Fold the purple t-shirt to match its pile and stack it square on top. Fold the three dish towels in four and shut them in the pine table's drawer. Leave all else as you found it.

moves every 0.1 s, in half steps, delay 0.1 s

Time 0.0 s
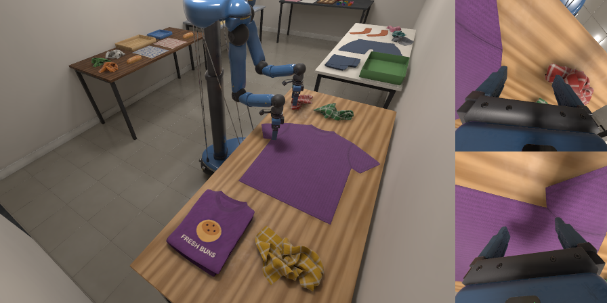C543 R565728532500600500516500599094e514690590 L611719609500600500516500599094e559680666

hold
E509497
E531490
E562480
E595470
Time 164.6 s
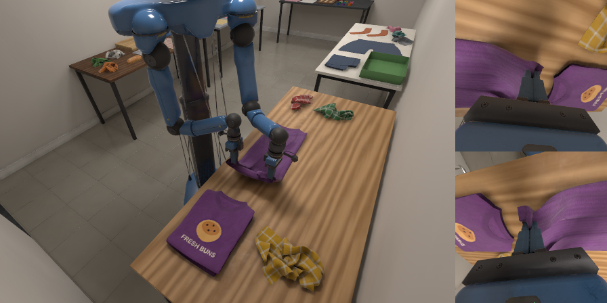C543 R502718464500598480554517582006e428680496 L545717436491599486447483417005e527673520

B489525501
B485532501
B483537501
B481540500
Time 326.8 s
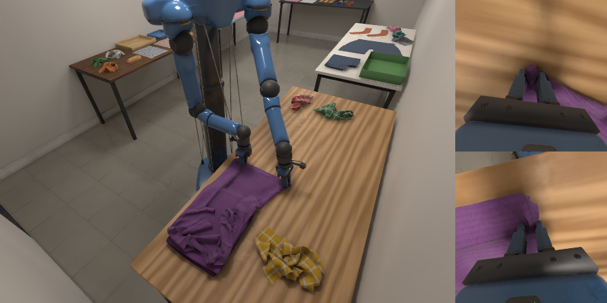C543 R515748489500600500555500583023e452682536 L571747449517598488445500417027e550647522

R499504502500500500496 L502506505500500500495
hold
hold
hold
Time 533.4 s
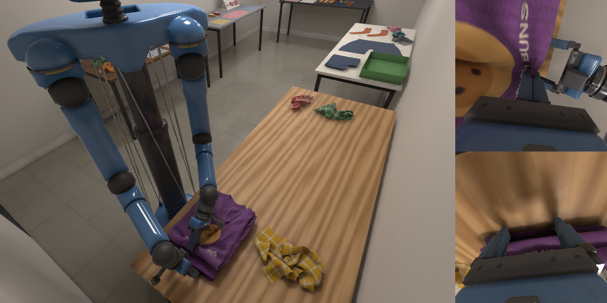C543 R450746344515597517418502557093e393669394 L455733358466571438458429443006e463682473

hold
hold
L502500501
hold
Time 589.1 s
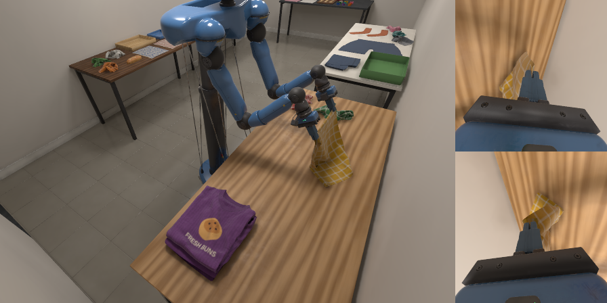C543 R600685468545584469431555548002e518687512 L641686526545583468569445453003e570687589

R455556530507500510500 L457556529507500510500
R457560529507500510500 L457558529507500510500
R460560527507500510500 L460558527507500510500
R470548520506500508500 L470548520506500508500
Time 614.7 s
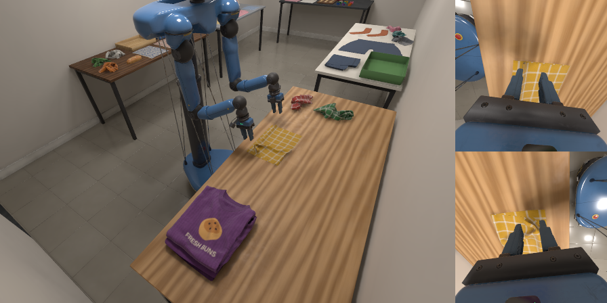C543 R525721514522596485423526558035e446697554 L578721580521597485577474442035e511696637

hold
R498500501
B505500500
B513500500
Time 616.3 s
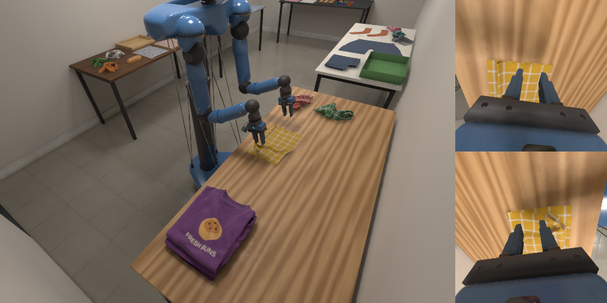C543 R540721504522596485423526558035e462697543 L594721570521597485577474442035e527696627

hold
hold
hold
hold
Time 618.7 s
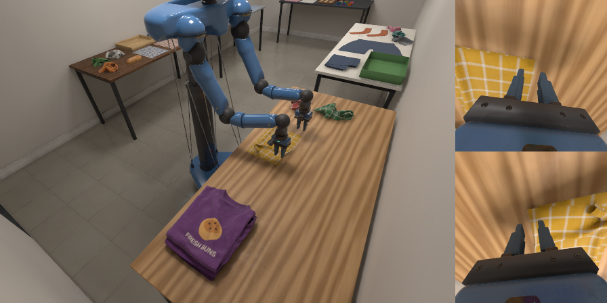C543 R567733490504600497422505563030e494687527 L612733548504600497581495441031e551685603

R496528501503498505503 L502528496503498505500
R496532501 L503532498503498505500
R497532499502498503500 L502532499502500503500
R498532501 L500530500
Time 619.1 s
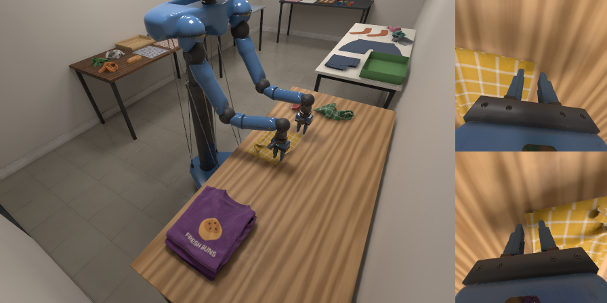C543 R566739490501600499421502562033e494687527 L612739547501600499581499442031e553683602

R498530501 L498530501
R498522501 L498524501
R500514500 L498516501
R500508500 L500508500
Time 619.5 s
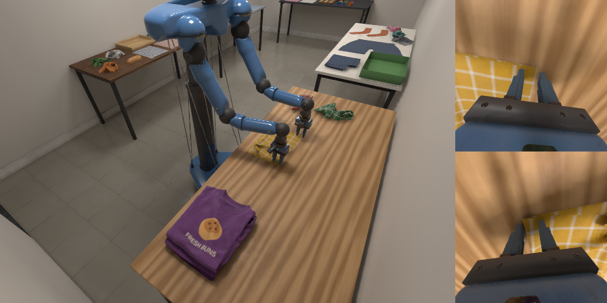C543 R565746490500600500421500561033e494686526 L612746547500600500581500441031e554683601

hold
hold
hold
L500500500
R500500500 L500502500
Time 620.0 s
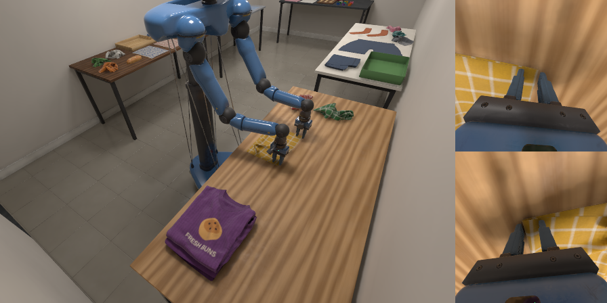C543 R565747490500600500421500561033e494687526 L612747547500600500581500441031e554683601

R500502500 L500504500
R500502500 L500504500
L500504500
L500504500
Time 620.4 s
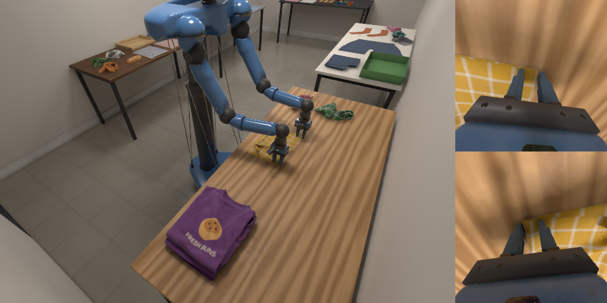C543 R566748490500600500421500561033e494687526 L613748547500600500581500441031e554682601

R500502500500500500495 L498504501500500500495
L497506502
R500502500500500500490 L497506502500500500491
L495506503
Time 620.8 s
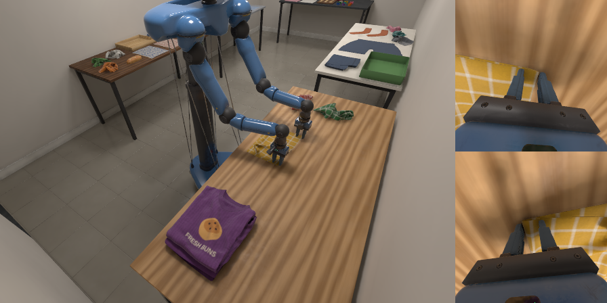C543 R565748490500600500421500561027e494686526 L612748547500600500581500442025e554682601

R500500500500500500494 L495506503500500500493
R500502500 L493504505
R500504500500500500496 L493504505500500500496
L495506503
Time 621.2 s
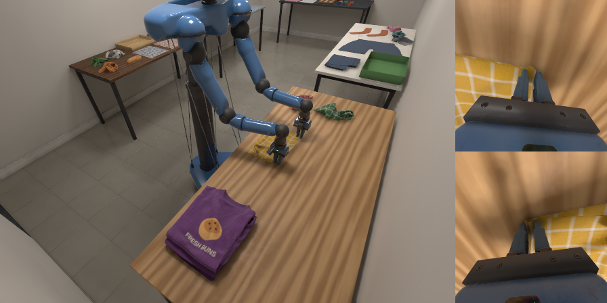C543 R566748490500600500421501561014e494686526 L611748548500600500581500441013e553683602

R498502501500500500496 L496506505501500502496
L496504505
R500504500500500500497 L495504503500500500497
L495506503
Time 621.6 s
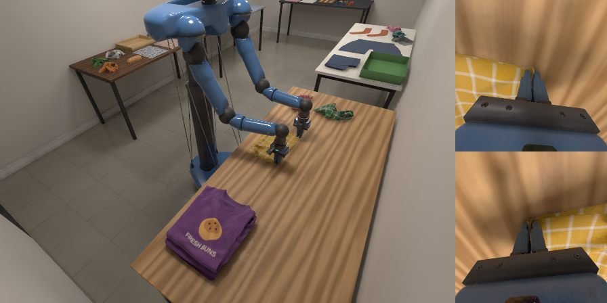C543 R566748490501600499421501561003e494687527 L611748548500600500581500442003e552684603

R500504500501500502495 L495506503
L493506505
hold
hold
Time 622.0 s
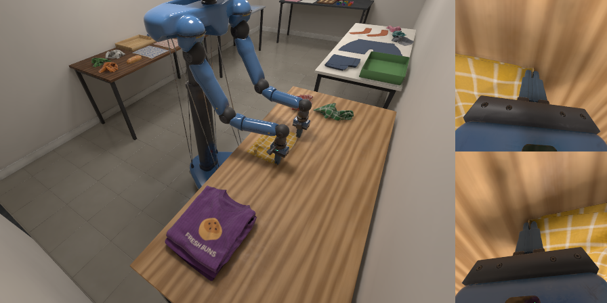C543 R566748490500600500421500561003e495686526 L610748549500600499581499442003e552684603

R500502500
hold
R500504500
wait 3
R500486500498500497500 L497490502499500498500
R503468501494500492500 L498470501495500493500
R504448499492498488500 L502448499492500488500
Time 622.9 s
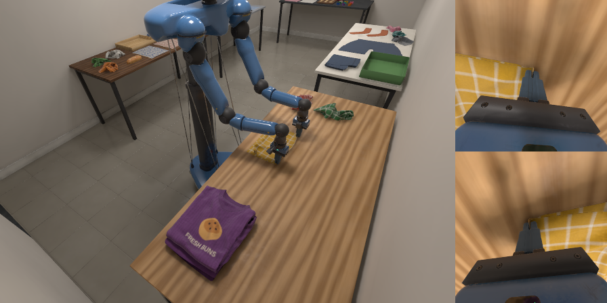C543 R566746489502600499421503561003e494687527 L610746549502600499581498442003e551685604

R503432498491498487500 L500434500491500487500
R505426497490498485500 L503428498490500485500
R508430494487498485500 L505430497489500484500
R510430493487498485500 L508430494489500484500
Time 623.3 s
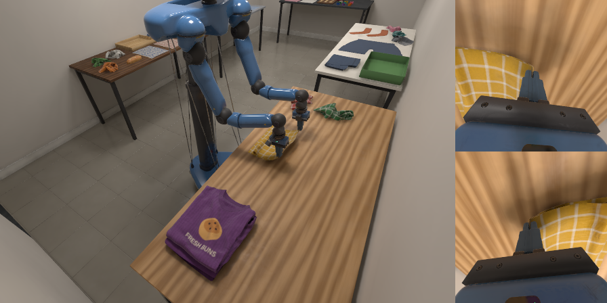C543 R567729489514598490421518559003e489689530 L611730548514598490580482442003e546688608

R512430492489498484500 L508430494489498484500
R512430489488498482500 L510428493489498484500
R512428489486498483500 L510428493489498484500
R513430491487498485500 L510430493489500484500
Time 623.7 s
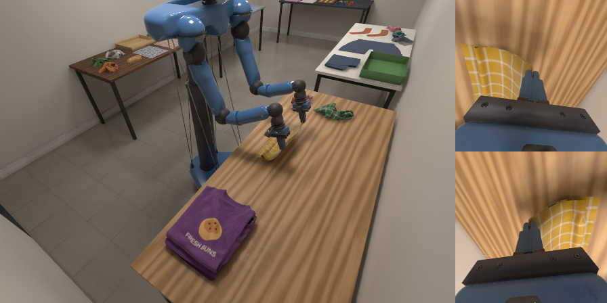C543 R569715487526595482423532556003e488690530 L612716547525595482578469445003e544689609

R516430491489498484500 L512432492489500484500
R518430488488498482500 L516432489489500484500
R521430485488500482500 L520430486488500482500
R523432484489500484500 L521430485488500482500
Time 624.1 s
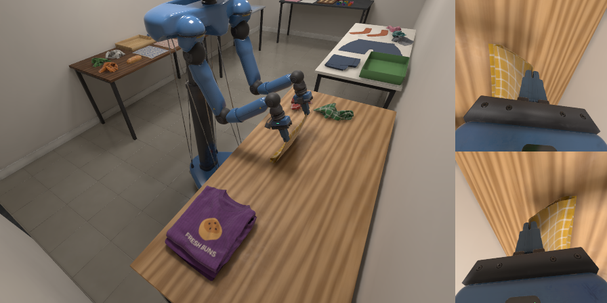C543 R573699484538589473428546551003e489690530 L616700545537589474573455449003e544689608

R523434484487500485500 L522434482489500484500
R520446486491500487500 L519448485492500488500
R513466491494500492500 L513466491494500492500
R507482495497500495500 L507482495
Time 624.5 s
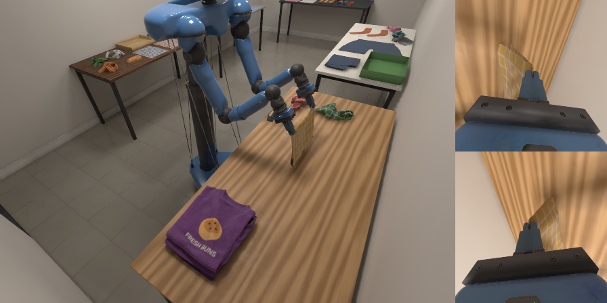C543 R578687481547582467433557547003e493688528 L620687541547582468567443453003e547687606

L502494499499500498500
hold
hold
hold
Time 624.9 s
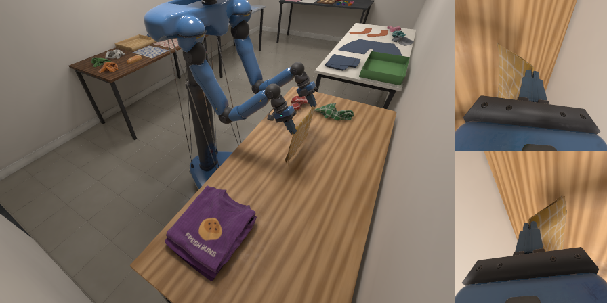C543 R578685481548581466434559547003e494687528 L620686541548581467567442453003e548687605

hold
hold
hold
hold
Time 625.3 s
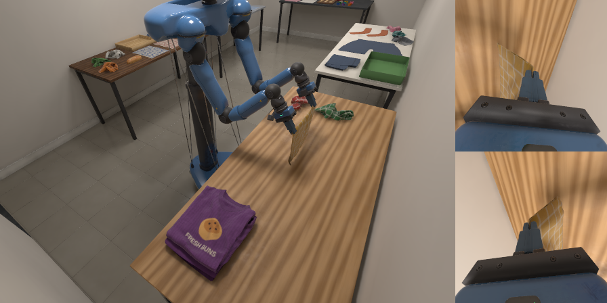C543 R578685481548581466434559547003e494687528 L620686541548581467567442453003e547687605

hold
hold
hold
hold
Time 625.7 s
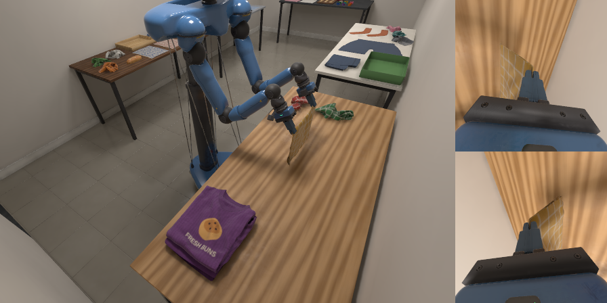C543 R578685481548581466434559547003e494687528 L620686541548581467567442453003e547687605

hold
hold
hold
hold
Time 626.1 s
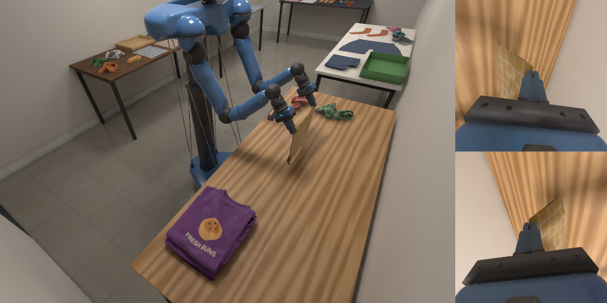C543 R578685481548581466434559547003e494687528 L620686541548581467567442453003e547687605

hold
hold
hold
hold
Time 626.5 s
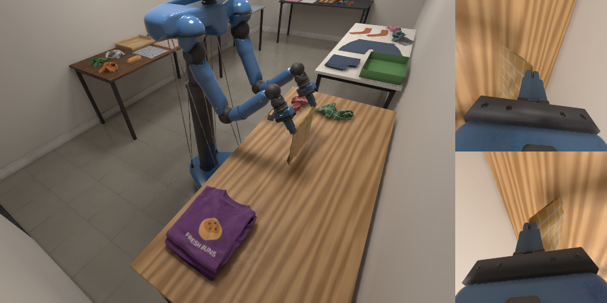C543 R578685481548581466434559547003e494687528 L620686541548581467567442453003e547687605

hold
hold
hold
hold
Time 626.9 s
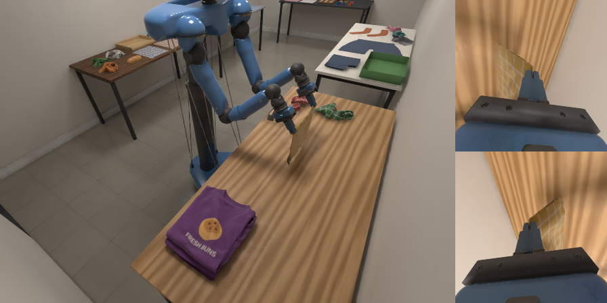C543 R578685481548581466434559547003e494687528 L620686541548581467567442453003e547687605

hold
hold
hold
hold
hold
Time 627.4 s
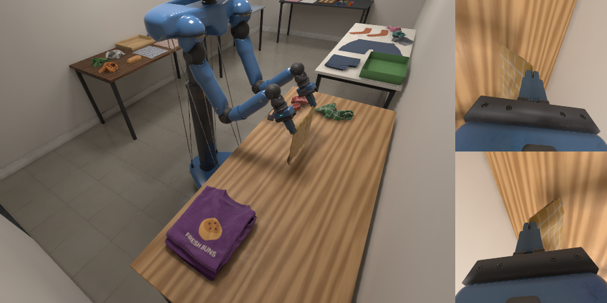C543 R578685481548581466434559547003e494687528 L620686541548581467567442453003e547687605

hold
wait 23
R498500501 L498500501
R492512506501500502500 L492510506
R484526511502500503500 L485524513502500503500
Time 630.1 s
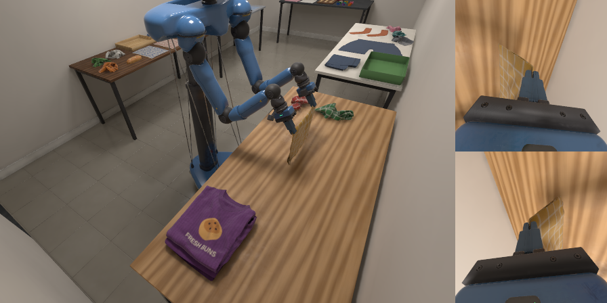C543 R578686481548581466434558547003e493688529 L620686541548581467567442453003e547687606

R475538517503500505500 L476536519503500505500
R469546519505500507500 L469544522503498505500
R466550521505500507500 L465548524505500507500
R465550524506500508500 L467550525506500508500
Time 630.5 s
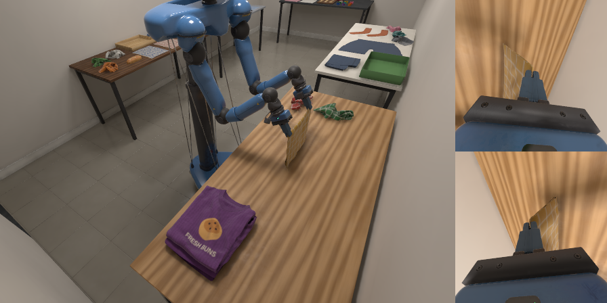C543 R573694484545584468432555548003e488690531 L615694545545584469569445452003e542690610

R465550524506500508500 L468550524506500508500
R465552524506500508500 L467550523506500508500
R465552524506500508500 L465550524505500507500
R465548524505500507500 L464550525505500507500
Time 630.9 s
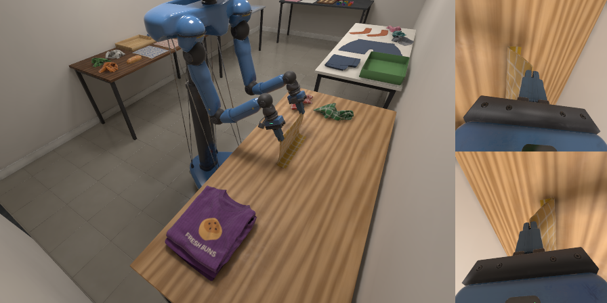C543 R566705490540587472428548550003e479694535 L608705550540587473572451450003e536693616

R464546525505500507500 L465548527506500508500
R464546525506500508500 L465548527506500508500
R464548525505500507500 L464548525505500507500
R462548526505500507500 L464546525505500507500
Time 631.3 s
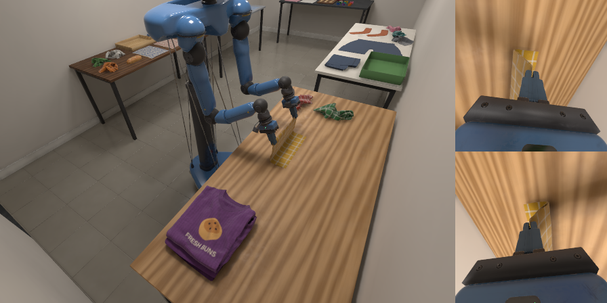C543 R558716495535591476426542552003e471696539 L600716556535591476574458448003e529696623

R462544526505500507500 L462544526505500507500
R462544526503500505500 L460544527503500505500
R460544527503500505500 L460544527503500505500
R459542528505500507500 L460542527503500505500
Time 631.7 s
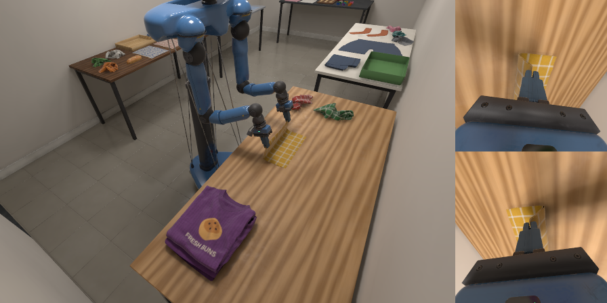C543 R549727501531593478424537553003e462697544 L592727562531593479576462447003e522697630

R459540528505500507500 L460542527503500505500
R459540528503500505500 L459540528503500505500
R459538528502500503500 L457540530503500505500
R457536530502500503500 L457536530502500503500
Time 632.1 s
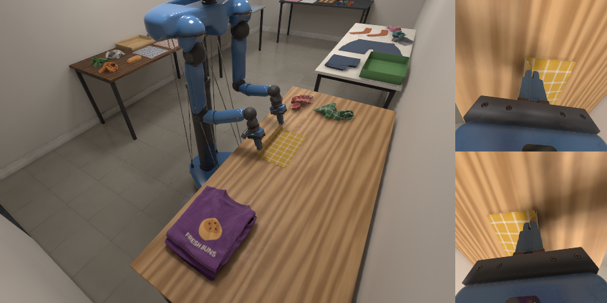C543 R540736507526595481423532554003e452697548 L583736568527594481577467446003e515697638

R456534531 L457534530
R457532530 L457532530
R465524524 L465524524
R477516516 L477514516
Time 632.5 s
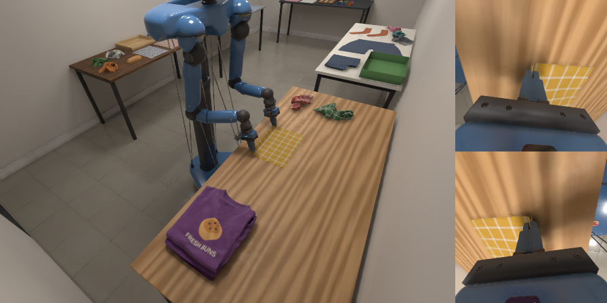C543 R529745515525595482422531555003e439695552 L572745575526595482578468446003e507695649

R488508508 L488508508
hold
hold
hold
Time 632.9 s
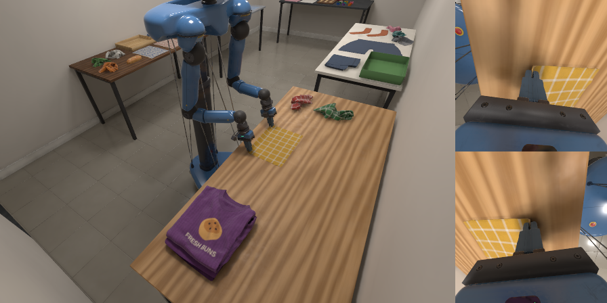C543 R527746516525595482422531555003e437695553 L570746577526595482578468446003e506695650

hold
R500500500500500500510 L500500500500500500507
R500500500500500500507
hold
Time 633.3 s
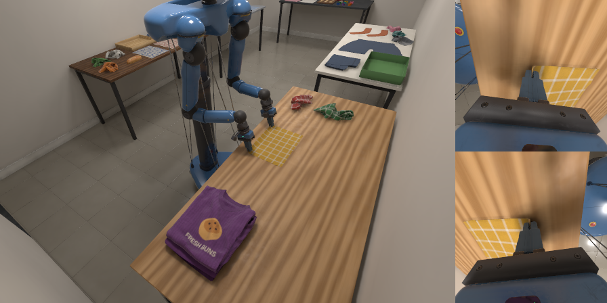C543 R527746516525595482422531555003e437695553 L570746577526595482578468446003e506695650

hold
hold
hold
R500500500500500500509 L498498501500500500508
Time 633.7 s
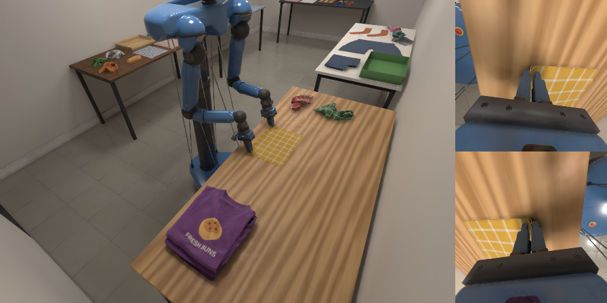C543 R527746516525595482422531555009e437695553 L570746577526595482578468446010e506695650

hold
L500500500
hold
hold
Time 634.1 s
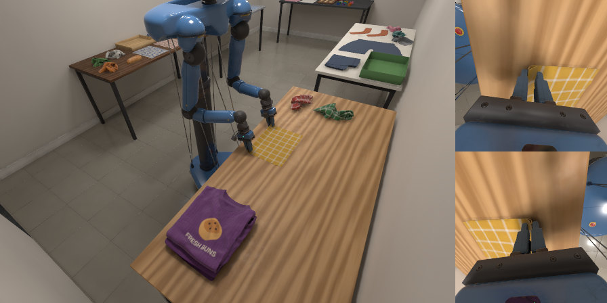C543 R527746516525595482422531555010e437695553 L570746577526595482578468446018e506695650

hold
R500498500500500500508 L500500500500500500508
hold
hold
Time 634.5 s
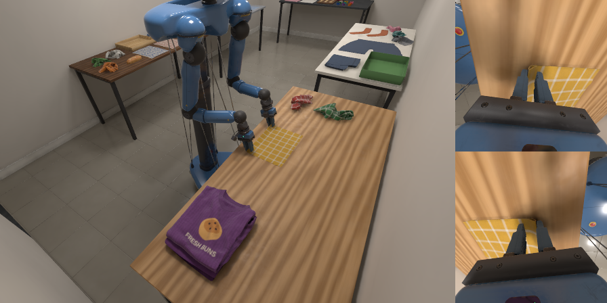C543 R527746516525595482422531555026e437695553 L570746577526595482578468446018e506695650

hold
hold
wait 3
R495488503 L495486503
R490474507502498499503 L490472507499500503503
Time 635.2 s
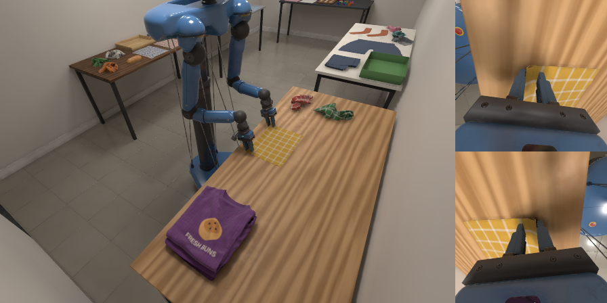C543 R527746516525595482422531555026e437695553 L570746577526595482578468446026e506695650

R488462508501498497500 L491460508
R491456504498500497504 L493452507500500500508
R498452497495500493500 L501450502499500498500
R505450489493500490500 L509450496498500497504
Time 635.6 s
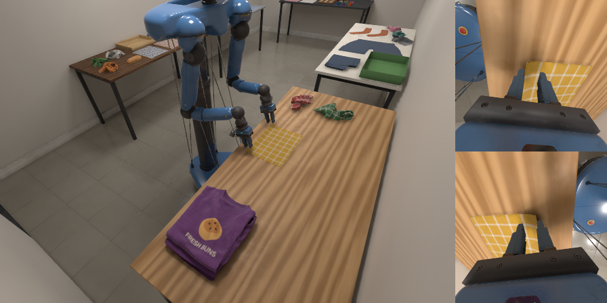C543 R525738517527595482422533554030e435694554 L568738578525595482578469446034e505695651

R511452480492500488500 L517450493498500497500
R515452475492500488503 L525452490498500497504
R519452468492500488500 L533454487498500497500
R523454462492500488500 L537454484498500497500
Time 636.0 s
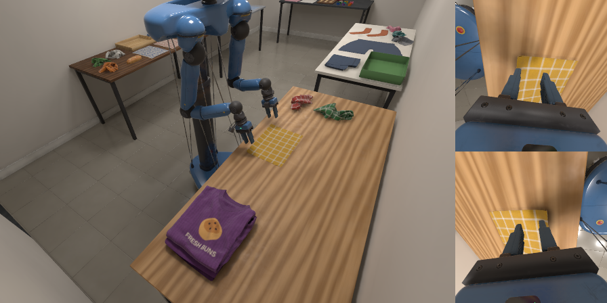C543 R528726513536590476426543552033e435694554 L573726577528594480577465447042e508696646

R522464468493500490500 L534464486498500497500
R517476476494500495500 L526476489
R508488487 L514488493499500498500
R501496497499500498500 L504496499499500498503
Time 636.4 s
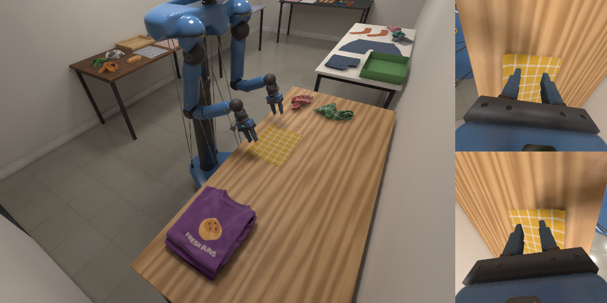C543 R532719506541587472429550549033e439695554 L579719574529593478577464447042e512697641

hold
L498500501
R500500500
hold
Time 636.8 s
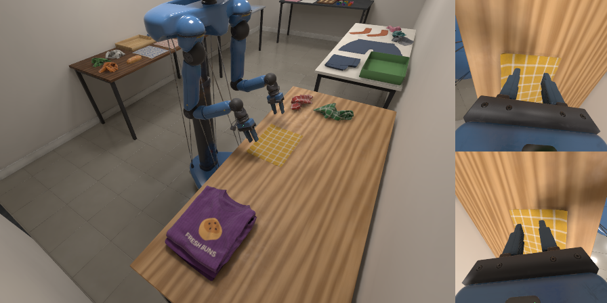C543 R532719506542586472429550549033e439695554 L579718574530593478576463447045e513697640

hold
hold
hold
B499498500
B496495500
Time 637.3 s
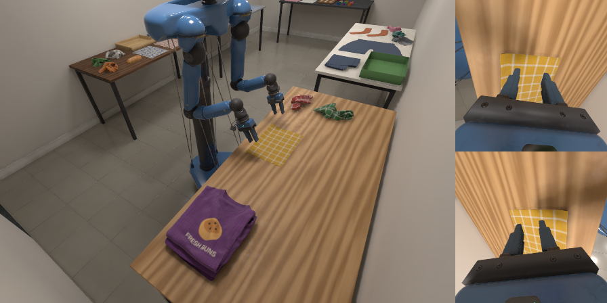C543 R532719506542586472429550549033e439695554 L579719574530593478576463447045e513697640

B494492500
B491489500
B488486500
B486483500
